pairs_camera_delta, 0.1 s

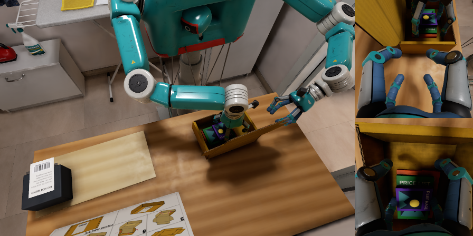R 212 33 742, 18 42 89, -36 87 -34, 95, tips 0 -54 124, 53 0 124, 0 54 123, -54 0 123. L 369 -7 696, -70 56 44, -69 -69 -21, 59, tips 0 36 123, 36 0 123, 0 -36 123, -36 0 123. Base. Camera 708, -1 -49 -87

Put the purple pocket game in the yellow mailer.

R: position x=+0 y=+0 z=+0 grip=-13 thumb thumb_x=+0 thumb_y=-12 thumb_z=-1 index index_x=+13 index_y=+0 index_z=+0 middle middle_x=+0 middle_y=-24 middle_z=+3 ring ring_x=+23 ring_y=+0 ring_z=+3 | L: position x=+0 y=+0 z=+0 thumb thumb_x=+0 thumb_y=+1 thumb_z=+0 index index_x=+0 index_y=+0 index_z=+0 middle middle_x=+0 middle_y=+0 middle_z=+0 ring ring_x=+0 ring_y=+0 ring_z=+0 | base forward=+0 left=+0 turn_left=+0.0
